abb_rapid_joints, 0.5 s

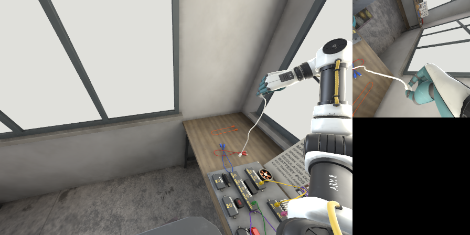R joints 58 63 71 92 -108 -94, 480 -568 459, 58 -6 -81, 10 99 0, 1, tips 14 36 124, 16 58 125, 7 45 64, -10 43 56, -22 41 51. Torso joints 442. Base. Camera 84 -42 738, 75 -19 -63, -25 -97 -1
MoveAbsJ [58.4,63.4,70.7,91.9,-107.8,-94.3], vmax, fine, tool0;
g_MoveTo 0.8;
Set_thumb [14.2,35.9,124.2];
Set_index [15.7,58.5,125.5];
Set_middle [6.6,44.8,63.7];
Set_ring [-10.5,42.8,56.4];
Set_little [-21.9,41.3,51.3];
Set_torso [442.2];
Set_base [0.0,0.0,0.0];

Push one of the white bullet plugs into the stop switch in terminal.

MoveAbsJ [58.3,63.6,70.9,92.1,-107.7,-94.2], vmax, fine, tool0;
g_MoveTo 0.0;
Set_thumb [14.5,42.8,122.2];
Set_index [16.8,50.9,123.1];
Set_middle [6.5,44.8,63.6];
Set_ring [-10.7,43.1,56.2];
Set_little [-21.6,41.3,51.2];
